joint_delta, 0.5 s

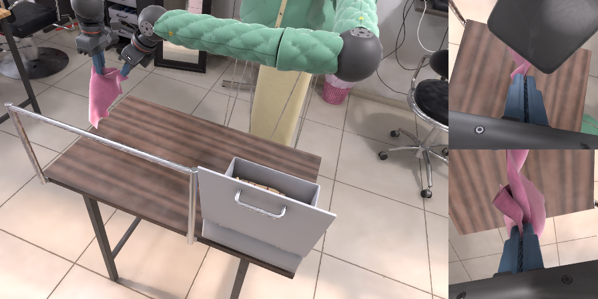R joints 79 47 -78 102 83 -95 -53, 799 -238 1083, 0 1 -100, 96 28 0, 3. L joints 90 26 -94 101 87 -53 3, 779 -140 1110, 15 -52 -84, -96 -29 0, 2. Torso joints 780. Camera 1330 587 1653, -62 -38 -69, -60 80 10

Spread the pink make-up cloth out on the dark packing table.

R500500500500500500500501 L500500500500500500500502
